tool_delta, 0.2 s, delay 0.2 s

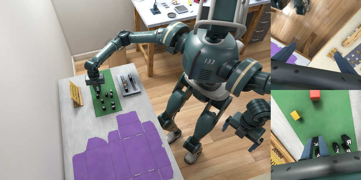R -281 1002 843, 0 100 0, 99 0 10, 17. L 387 790 383, 0 100 0, 66 0 -75, 110. Base. Camera 1031, -3 77 64, 100 4 0

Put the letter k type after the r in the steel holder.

R500500472500500500492 L500500500 B500500500
